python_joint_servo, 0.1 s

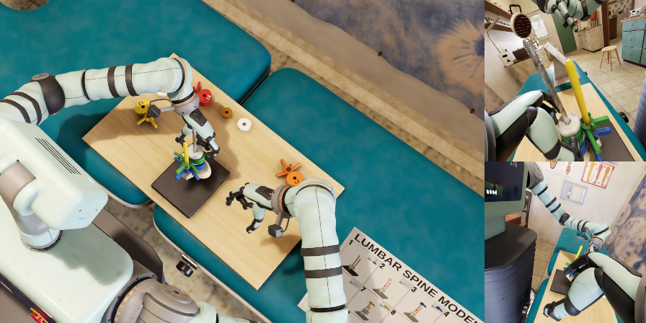R joints 35 65 -18 119 146 -101 17, 331 -197 1015, -46 13 -88, 26 97 0, 39, tips 13 4 105, 13 75 105, 5 36 63. L joints 49 26 -39 89 111 -93 10, 421 0 887, -41 -11 -90, -24 97 0, 31, tips 13 -9 91, 13 -68 91, 5 -37 57. Torso joints 262. Camera -39 -423 2339, 33 21 -92, 62 -78 4
right.servo_j([0.606, 1.130, -0.318, 2.070, 2.555, -1.769, 0.296])
right.gripper.move(0.039)
right.move_thumb(0.013, 0.004, 0.105)
right.move_index(0.013, 0.075, 0.105)
right.move_middle(0.005, 0.036, 0.063)
left.servo_j([0.855, 0.456, -0.685, 1.545, 1.942, -1.616, 0.180])
left.gripper.move(0.031)
left.move_thumb(0.013, -0.009, 0.091)
left.move_index(0.013, -0.068, 0.091)
left.move_middle(0.005, -0.037, 0.057)
torso.move(0.262)

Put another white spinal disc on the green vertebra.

right.move_middle(0.005, 0.036, 0.062)
left.servo_j([0.901, 0.456, -0.673, 1.482, 1.986, -1.640, 0.159])
left.move_thumb(0.013, -0.010, 0.091)
left.move_index(0.013, -0.069, 0.091)
left.move_middle(0.005, -0.037, 0.062)
